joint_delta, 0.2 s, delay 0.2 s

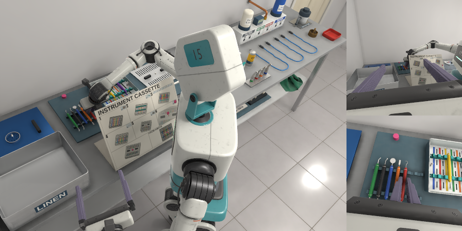R joints 94 40 -112 92 -115 76 105, 577 -304 897, 32 -33 -89, -72 -70 0, 14. L joints 8 34 44 123 -61 91 -18, 362 262 1197, 42 -90 -7, -88 -43 22, 128. Torso joints 386. Base. Camera 180 764 2093, -2 -68 -73, -99 -9 11

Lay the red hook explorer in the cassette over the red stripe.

R496499499498497496501494
